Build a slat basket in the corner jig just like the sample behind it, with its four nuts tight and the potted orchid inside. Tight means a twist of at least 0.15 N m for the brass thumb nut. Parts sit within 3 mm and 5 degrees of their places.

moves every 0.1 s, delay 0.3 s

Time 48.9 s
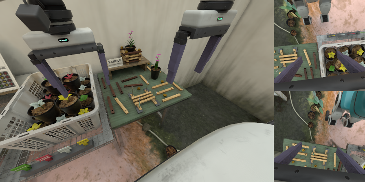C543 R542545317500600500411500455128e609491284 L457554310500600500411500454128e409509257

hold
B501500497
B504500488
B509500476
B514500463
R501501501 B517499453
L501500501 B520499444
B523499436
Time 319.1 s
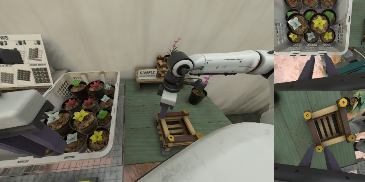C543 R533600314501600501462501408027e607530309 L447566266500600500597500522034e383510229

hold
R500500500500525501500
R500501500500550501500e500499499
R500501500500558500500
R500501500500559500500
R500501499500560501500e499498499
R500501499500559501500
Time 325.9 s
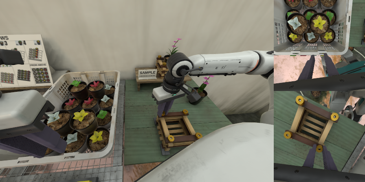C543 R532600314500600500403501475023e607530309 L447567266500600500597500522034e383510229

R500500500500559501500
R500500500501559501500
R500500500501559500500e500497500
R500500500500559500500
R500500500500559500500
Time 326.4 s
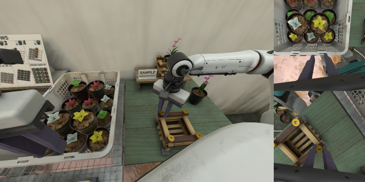C543 R532600314500600500436500577023e607530309 L447566266500600500597500522034e383510229

R500500500501560500500
R500500500501560501500e502498498
R500500500501559501500
R500500500500559500500
R500500500500559500500
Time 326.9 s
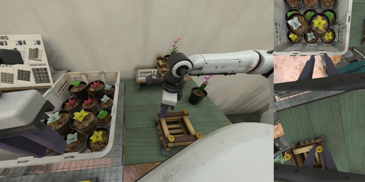C543 R532600314500600500542500591023e607530309 L447567266500600500597500522034e383510229

R500500500500559500500e500497500
R500500500500559500500
R500500500500560500500
R500500500500560500500
R500500500501559500500e501498500
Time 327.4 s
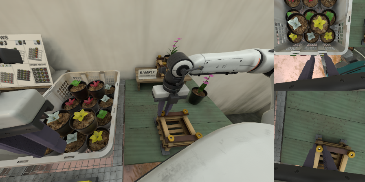C543 R532600314500600500600500502023e607528309 L447566266500600500597500522034e383510229

R500500500501556501515
R500500500500543501508
R500500500500527500500
R500500500500508500500
R500500500500489500500
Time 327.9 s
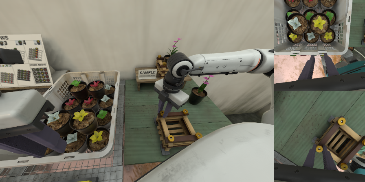C543 R532600314500600500549500413023e607528309 L447566266500600500597500522034e383510229

R500500500500467500500
R500500500500450500500e499499500
R500500500500443500500
R500500500500441500500
R501500500500440499500e501498500
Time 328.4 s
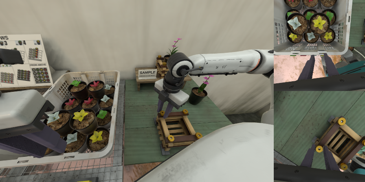C543 R532600314500600500565500424031e607529309 L447566266500600500597500522034e383510229

R500500500500441500500
R499500500500441500500
R500500500500441500500
R500500500500440500500e499499500
R500500500500441500500
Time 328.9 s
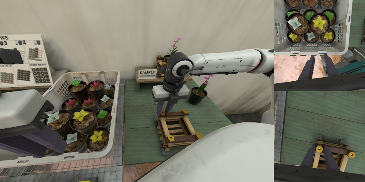C543 R532600314500600500597500524031e607528309 L447566266500600500597500522034e383510229

R500500500500441500500
R501500500500441500500
R500500500500441500500e499500500
R500500500500441499500
R500500500500440499500
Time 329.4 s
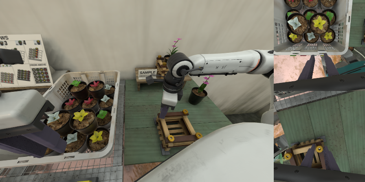C543 R532600314500600500520500598031e607529309 L447566266500600500597500522034e383510229

R500500500500440500500e500498499
R500500500500441500500
R500500500500441500500
R500500500500441499500
R500500500500441499500
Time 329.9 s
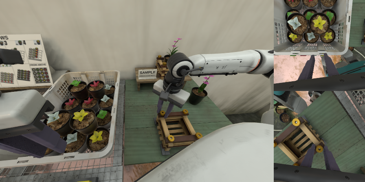C543 R532600314500600501420500560031e607529309 L447566266500600500597500522034e383510229

R500500500500441499500e498498501
R500500500500441500500
R500500500500441500500
R500500500500444499468
R500500500500463499500
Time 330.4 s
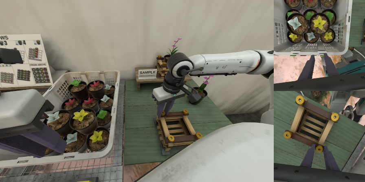C543 R532600314500600501411501454031e607530309 L447566266500600500597500522034e383510229

R500500500500483500500
R500500500500494500500
R500500500
hold
hold
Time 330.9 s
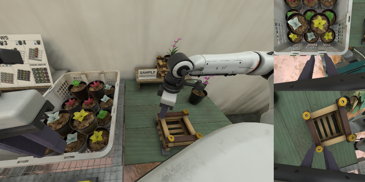C543 R532600314500600501461501408026e607531309 L447566266500600500597500522034e383510229

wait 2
R500500500500525500500e500497500
R500500500500550500500
R500500500500559500500
R500500500500559501500
R500500500500559501500e500498499
